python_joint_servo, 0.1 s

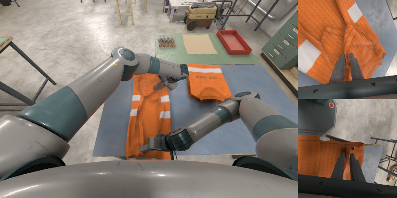R joints 54 30 -116 141 18 -58 124, 225 27 832, -3 60 -80, 0 80 60, 15. L joints 79 -15 -118 56 74 -89 45, 645 -53 840, 22 50 -84, 49 69 54, 16. Torso joints 790. Base. Head 0 57. Camera 125 -2 1501, 54 0 -84, 0 -100 0
right.servo_j([0.938, 0.532, -2.033, 2.463, 0.309, -1.007, 2.156])
right.gripper.move(0.015)
left.servo_j([1.372, -0.269, -2.065, 0.979, 1.285, -1.557, 0.782])
left.gripper.move(0.016)
torso.move(0.790)
base.move(0.000, 0.000, 0.000)
head.move(0.000, 0.999)

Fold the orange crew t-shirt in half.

right.servo_j([0.974, 0.512, -2.026, 2.464, 0.393, -1.019, 2.168])
right.gripper.move(0.023)
left.servo_j([1.373, -0.272, -2.063, 0.978, 1.287, -1.562, 0.782])
left.gripper.move(0.023)
